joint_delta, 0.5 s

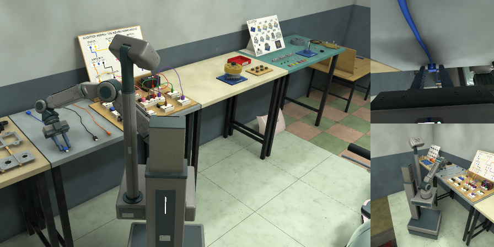R joints -63 47 20 71 16 104 38, 107 489 867, -57 -51 -64, 67 -74 -1, 30. Torso joints 346. Base. Camera -1247 -33 1808, 86 -2 -50, 0 -100 4

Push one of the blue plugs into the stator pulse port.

R505477501505494484489470 B500500500
